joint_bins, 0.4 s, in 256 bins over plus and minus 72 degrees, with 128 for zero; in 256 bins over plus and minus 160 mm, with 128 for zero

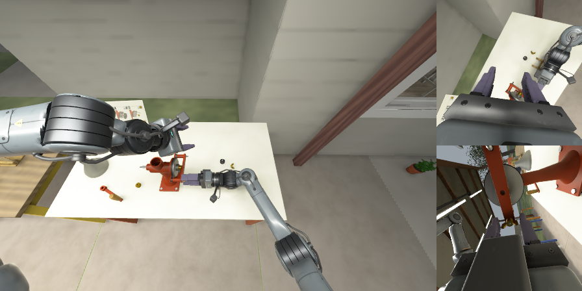R joints 31 0 -44 60 -63 22 96, 405 209 190, -21 98 1, -4 0 -100, 44. L joints 119 58 -101 135 -68 -14 -76, 480 182 428, 61 -22 -76, -74 -50 -45, 57. Torso joints 552. Base. Camera 227 15 831, 52 12 -85, 22 -98 0

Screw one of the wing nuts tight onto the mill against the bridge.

134 136 109 135 147 140 64 118 128 128 128 128 128 128 128 155 128 128 128 128
